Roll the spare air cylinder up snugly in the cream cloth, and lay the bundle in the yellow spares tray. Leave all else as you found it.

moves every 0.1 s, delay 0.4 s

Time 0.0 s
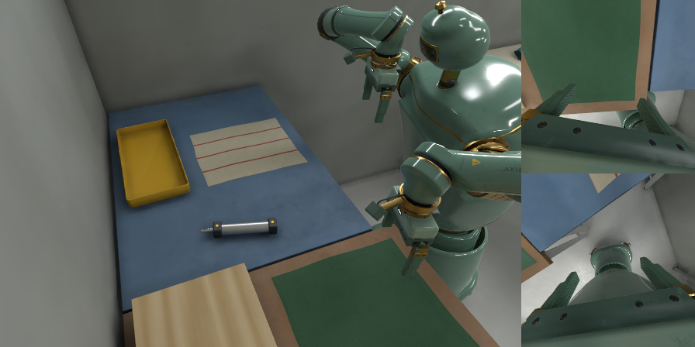C542 R579622455500600500496500600110e558585521 L573644357500600501496499600110e638572329

hold
R501498500 L501498500
R502494500e505491502 L501494500e502491503
R502489500e509484504 L501489500e502483505
R502484500500500501500e511479505 L502484501500500501500e502478505
R502481500e512476505 L502480501e502475504
R502477500e514473505 L501476500e502472505
R501473501e515471505 L501473500e503472506
R500474501e514473504 L501474500e503475505
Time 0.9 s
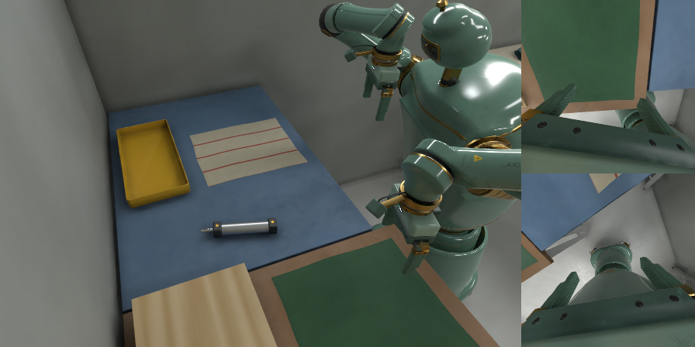C542 R579618455499600500496500600110e562579522 L574641357500600501496499600110e639566331

R500477500e512476503 L501477500e502477503
R501479499e510478502 L501479500e501478502
R501480499e510478502 L500480500e500478501
R501480500500500501500e510478502 L500480500e500478501
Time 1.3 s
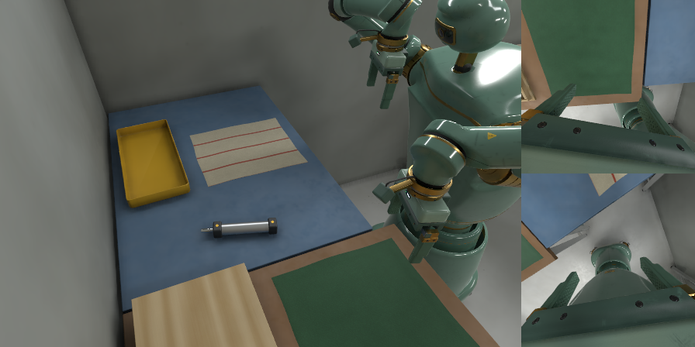C542 R580607455499600500496500600110e568567524 L574629357499600501496499600110e640554333

R501480501e510478503 L501480500e500478501
R501479500e510477503 L501479500e501477502
R500479500e510477502 L501479501e501477502
R500478500e510477502 L500478501e501478502
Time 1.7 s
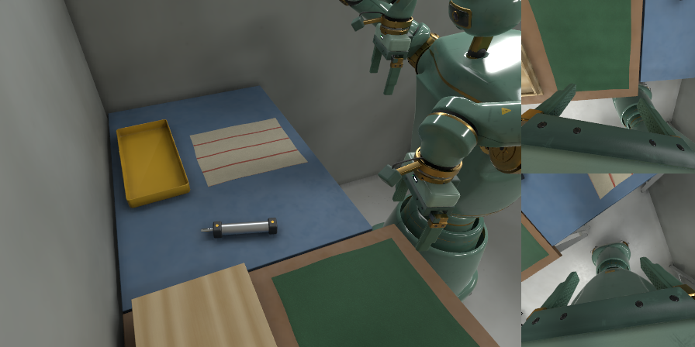C542 R580599455499600500496500600110e572557525 L574622357500600501496499600110e640545334

R500479500e509478502 L500479500e501479502
R500480500e508479502 L500480500e501479501
R500480500e508479501 L500480500e500479501
R500480500e508479501 L500480500e500479501
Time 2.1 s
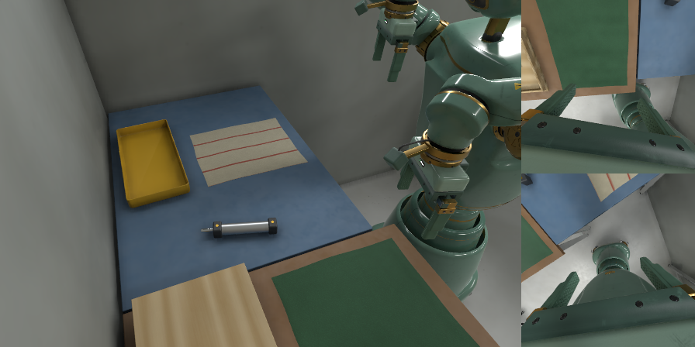C542 R580589455498600500496500600110e576547525 L574611357500600501496499600110e640535335

R500479500e508478501 L501480500e500479502
R500479500e508478501 L500479500e501478502
R501479500e508478501 L500479500e500479502
R501480500e507479501 L500480500e500480501
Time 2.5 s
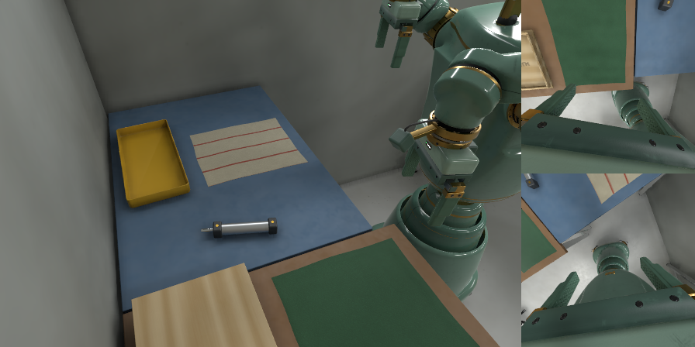C542 R580581455498600500496500600110e580538526 L574604357500600501496499600110e640526336

R500480500e507479501 L500480500e500480501
R499480500499500500500e507478501 L500480500e500479501
R500479500e507477501 L500479500e499479502
R500479500e507478500 L500479501e499479502
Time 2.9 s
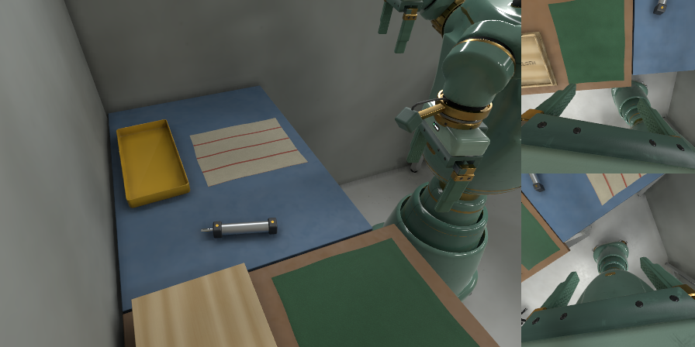C542 R580573455498600500496500600110e583529526 L574595357500600501496499600110e640517337

R500482500e506479499 L500482501e499480501
R499486500500500499500e504481500 L500486500e497481500
R499490500e503486500 L500490500500500500500e497486500
L500495500e498494500
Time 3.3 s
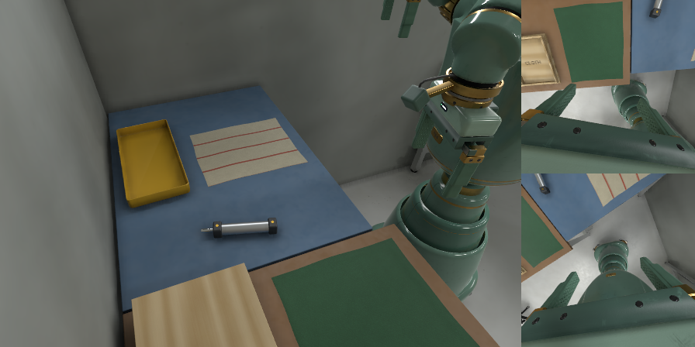C542 R580563455499600499495501600110e586519526 L574586357500600501496499600110e640508337

Le499500500
L500498500500500500500
hold
hold
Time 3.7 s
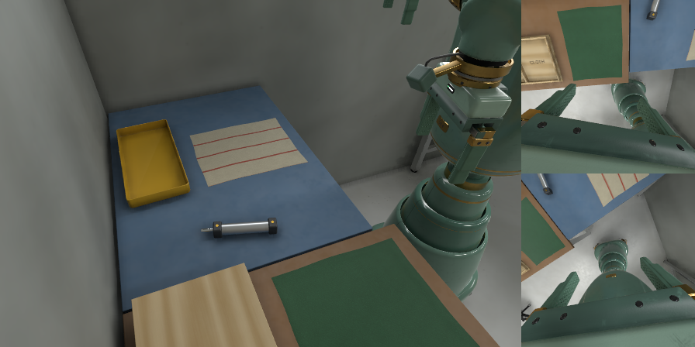C542 R579559455500600499495500600110e587514526 L574582357500600501496499600110e639502337

hold
hold
B503498502
B506496504
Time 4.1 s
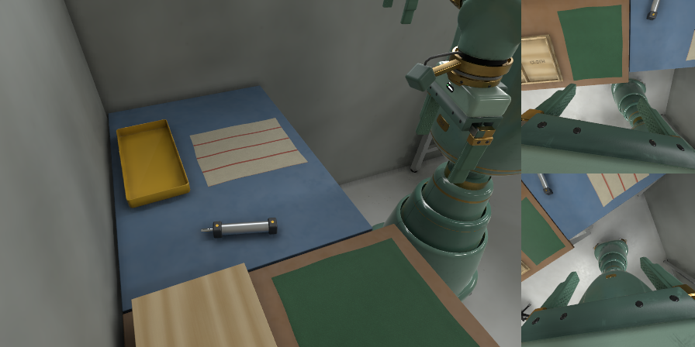C542 R579559455500600499495501600110e587514526 L573581357500600501496499600110e639502337

R499499501 B508495505
B511494507
B514492509
B517490510
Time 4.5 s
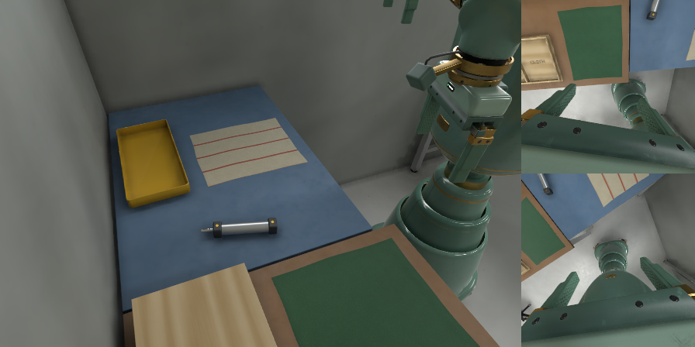C542 R579559455499600500495500600110e586514526 L573581357500600501495499600110e638502338

B519488512
B521487514
B523486515
B525486515
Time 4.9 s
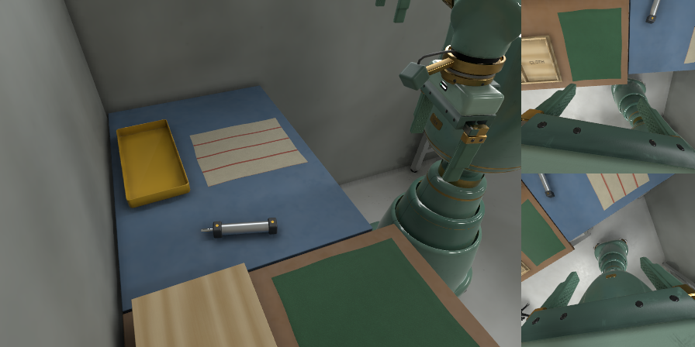C542 R573559456500600500493500600110e578514527 L570581358500600501493499600110e635502340

B527485516
B528483518
B529482519
B530482519
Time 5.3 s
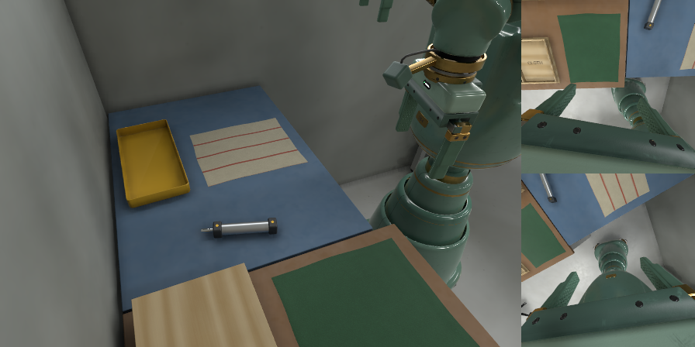C542 R562559458500600499488500599110e565514529 L563581359500600501488499599110e630502344

B530482519
B531482519
B531482519
B531482519
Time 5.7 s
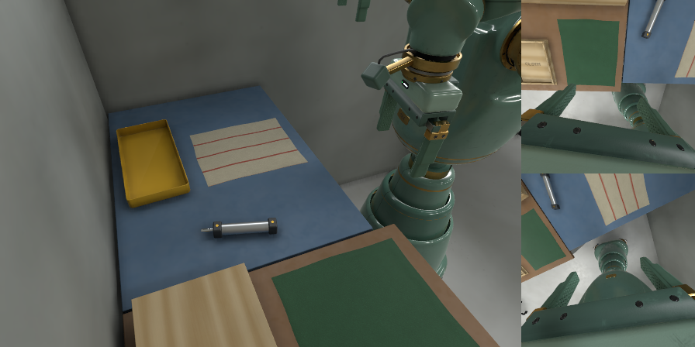C542 R551559459500600499483501599110e548514530 L557581361500600501484499599110e623502349

B530482519
B529483519
B528484518
B527484517
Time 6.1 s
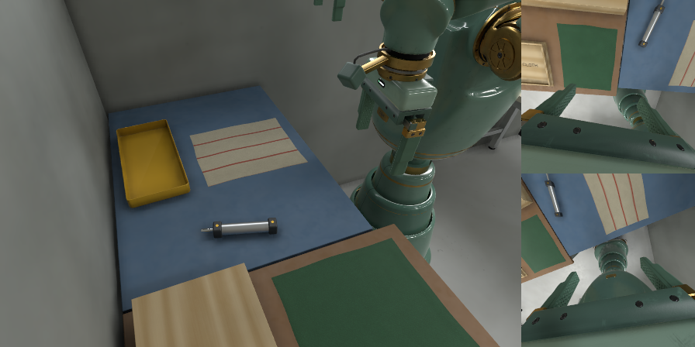C542 R537559459500600499478501598110e530514530 L548581361500600501478499598110e615502354

B526485516
B524486515
B522487514
B520488512
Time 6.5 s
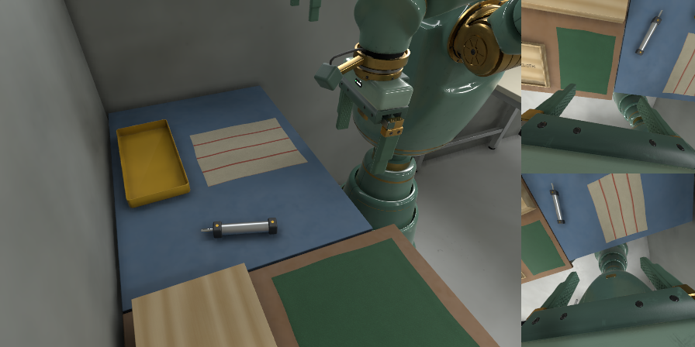C542 R524559458500600499473501596110e514514529 L541581361500600501473499596110e608502358

B517489511
B514491509
B512493508
B510495506
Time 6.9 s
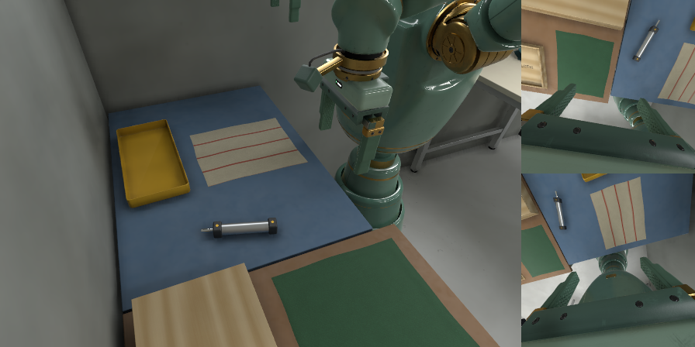C542 R513559457500600499468501595110e501514528 L535581361500600501469499595110e602502360

B507496504
hold
hold
hold
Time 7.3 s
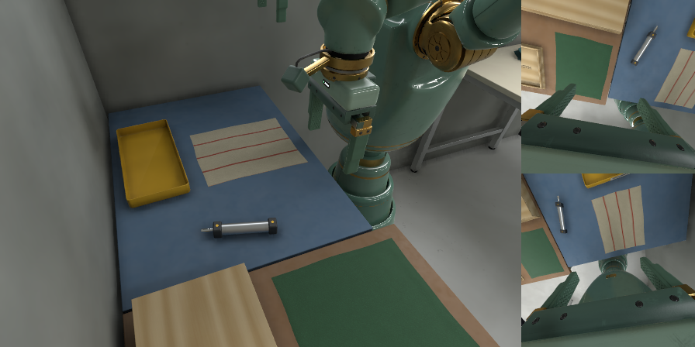C542 R507559457500600499466501594110e494514527 L531581361500600501466499594110e599502362

hold
hold
hold
hold
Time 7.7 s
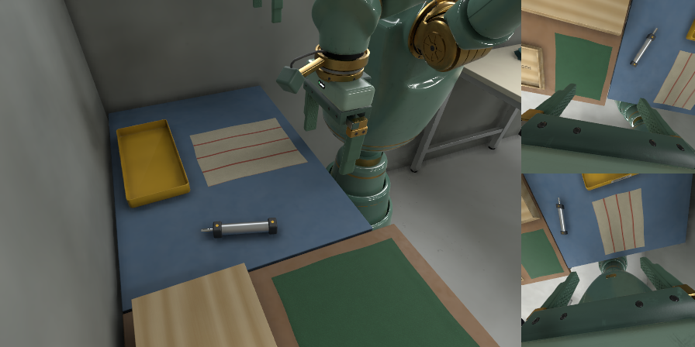C542 R506559457500600499465501594110e493514527 L530581361500600501466499594110e598502362

hold
hold
L501501499501499501500
L502502496501496502500
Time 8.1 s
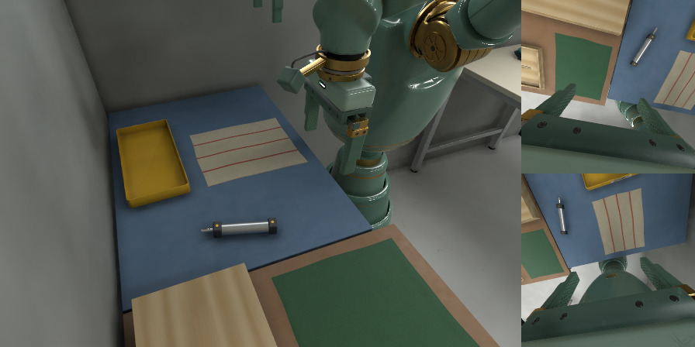C542 R506559457500600499466501594110e493514527 L530581361500600501466499594110e598502362

L504504492502493503500e511509492
L506507490504491504500e515515487
L507510488506489505500e519520484
L508514487507487506500e522525482
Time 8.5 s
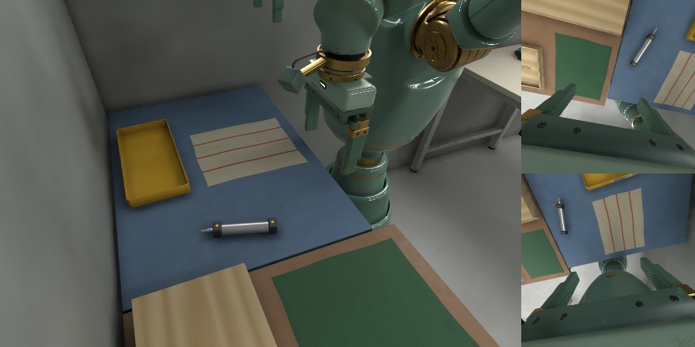C542 R506559457500600499465501594110e493514527 L530582361498600502463498593110e600503361

L507518489509485506500e524531481
L506522492511484506500e524538480
L504527495512483506500e523544480
L500532501514483506500e520550481
